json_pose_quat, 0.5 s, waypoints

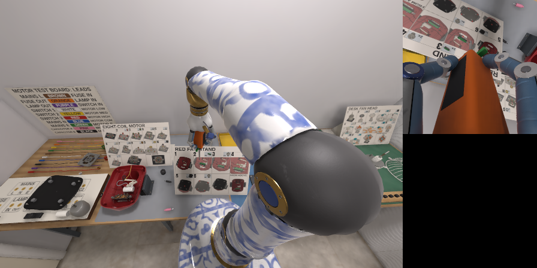R 377 41 1200, 0 0 -100, 39 92 0, 41, tips 0 -26 146, 24 13 146, -29 15 146. Base. Head -15 45. Camera 19 130 1612, 68 -18 -71, -26 -97 0
{"arm": {"position": [0.377, 0.041, 1.200], "rotation": [0.002, -0.198, -0.980, 0.000], "gripper": 0.041, "thumb": [0.000, -0.026, 0.146], "index": [0.024, 0.013, 0.146], "middle": [-0.029, 0.015, 0.146]}, "base": [0.000, 0.000, 0.000], "head": [-0.263, 0.787]}

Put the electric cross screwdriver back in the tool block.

{"arm": {"position": [0.372, -0.160, 1.221], "rotation": [0.003, -0.127, -0.992, 0.004], "gripper": 0.026, "thumb": [0.000, -0.008, 0.139], "index": [-0.001, -0.001, 0.133], "middle": [-0.002, 0.000, 0.134]}, "head": [-0.260, 0.786]}
